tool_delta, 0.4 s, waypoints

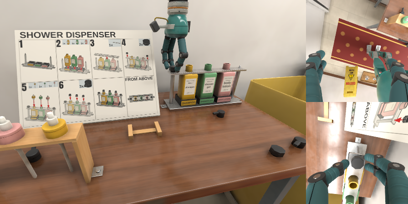R 70 106 480, -1 100 0, -40 -1 91, 31, tips 0 -25 145, 12 23 147, -12 24 147. L -445 -88 -54, 0 100 0, 89 0 45, 126, tips 0 75 145, 12 -74 147, -12 -74 147. Base. Head -27 27. Camera 264, 0 45 89, 100 0 0

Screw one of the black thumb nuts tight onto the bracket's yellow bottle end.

R500500500500500500475t500504499i500491500m500491500 L500500500
